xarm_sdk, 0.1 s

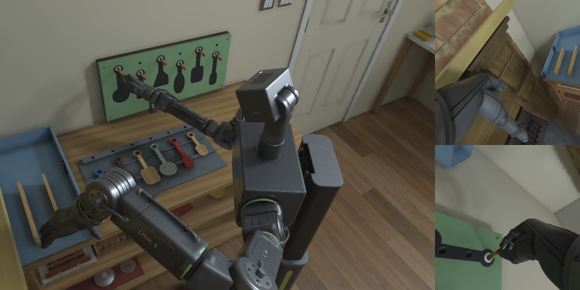R 554 -596 300, 53 -85 1, 77 49 42, 1, tips 13 33 104, 20 45 105, 5 46 105, -9 34 55, -18 33 50. L 505 291 547, 0 0 -100, -100 0 0, 81, tips 13 10 103, 18 -89 104, 3 -90 105, -11 -90 102, -24 -88 86. Base. Camera 281 711 1276, -8 -70 -71, -99 1 10
right.set_servo_cartesian([553.8, -596.2, 300.4, 89.1, 65.2, 31.3])
right.set_gripper_position(6)
right.move_thumb(12.8, 32.5, 104.2)
right.move_index(19.8, 45.1, 105.2)
right.move_middle(5.4, 46.2, 105.2)
right.move_ring(-8.7, 33.8, 55.5)
right.move_little(-18.2, 33.0, 49.9)
left.set_servo_cartesian([505.2, 290.5, 546.8, 179.8, -0.1, -89.9])
left.set_gripper_position(850)
left.move_thumb(12.6, 10.3, 103.3)
left.move_index(17.7, -89.0, 104.3)
left.move_middle(3.4, -89.5, 105.3)
left.move_ring(-10.5, -90.1, 102.1)
left.move_little(-23.7, -87.9, 85.7)
base.move(0.0, 0.0, 0.0)

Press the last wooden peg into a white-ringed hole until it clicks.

right.set_servo_cartesian([554.3, -596.7, 300.9, 89.2, 65.2, 31.4])
right.set_gripper_position(4)
right.move_thumb(12.8, 36.0, 104.2)
right.move_index(19.7, 42.3, 105.2)
right.move_middle(5.4, 42.7, 105.2)
right.move_ring(-8.8, 33.9, 55.6)
right.move_little(-17.6, 33.1, 49.6)
left.set_servo_cartesian([505.3, 290.4, 546.8, 179.9, -0.1, -89.9])
base.move(0.1, -0.1, 0.0)
